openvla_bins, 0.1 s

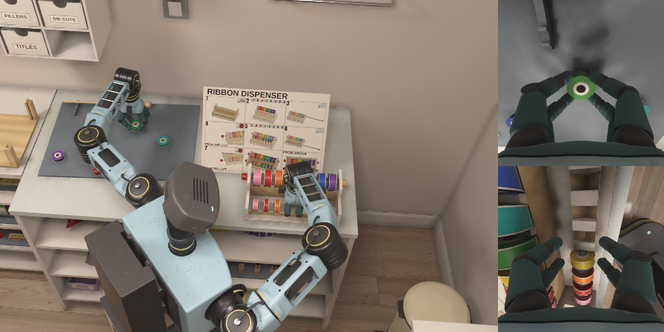R 142 123 1823, -1 46 89, -8 88 -46, 50, tips 19 -33 131, 19 33 131, -19 34 132, -19 -35 131. L -416 -154 2068, -2 63 77, 100 7 -3, 19, tips 19 17 130, 19 -18 130, -19 -18 130, -19 18 131. Base. Camera 1544, 2 -63 -77

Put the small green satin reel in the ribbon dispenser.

121 122 122 130 125 138 115 128 128 128 128 128 128 128 128 128 128 128 128 135 129 118 126 135 128 9 128 128 128 128 128 128 128 128 128 128 128 128 128 128 128
